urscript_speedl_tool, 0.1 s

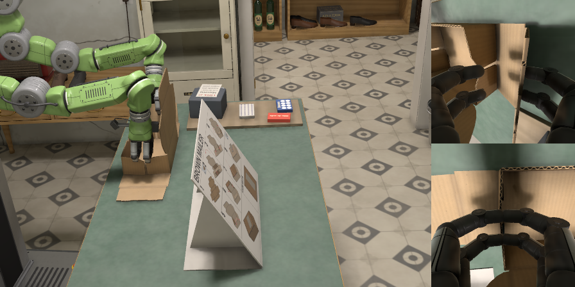R -280 893 1529, -7 100 7, 5 -7 100, 0, tips 19 -5 128, 18 5 129, -18 5 129, -18 -5 129. L -268 890 1811, 0 82 -57, 6 57 82, 46, tips 18 32 130, 18 -31 131, -18 -31 131, -18 32 131. Base. Camera 949, -3 49 87, 100 6 0

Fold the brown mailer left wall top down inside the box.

speedl(in_tool([-0.002, 0.004, 0.001, 0.00, 0.00, 0.00]), a=5) # right
rq_move(255) # right
set_thumb([0.000, 0.000, 0.000]) # right
set_index([0.000, 0.000, 0.000]) # right
set_middle([0.000, 0.000, 0.000]) # right
set_ring([0.000, 0.000, 0.000]) # right
speedl(in_tool([0.004, -0.134, -0.017, -0.20, -0.09, 0.07]), a=5) # left
rq_move(163) # left
set_thumb([0.000, 0.000, 0.000]) # left
set_index([0.000, 0.000, 0.000]) # left
set_middle([0.000, 0.000, 0.000]) # left
set_ring([0.000, 0.000, 0.000]) # left
set_base([0.000, 0.000, 0.00])
